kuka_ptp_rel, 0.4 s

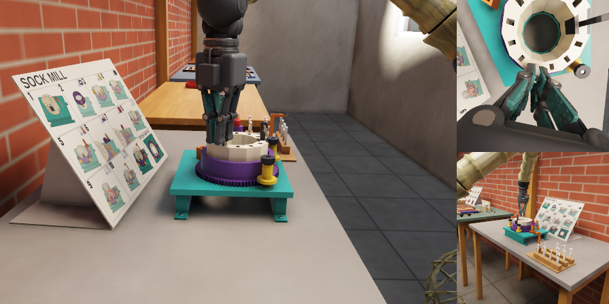R joints 131 15 49 103 -51 -60 0, 695 34 159, -1 1 -100, -88 48 1, 5. Torso joints 546. Base. Camera 657 751 346, 3 -95 -30, -100 -4 3

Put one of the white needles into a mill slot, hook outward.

GRIP(19.9)
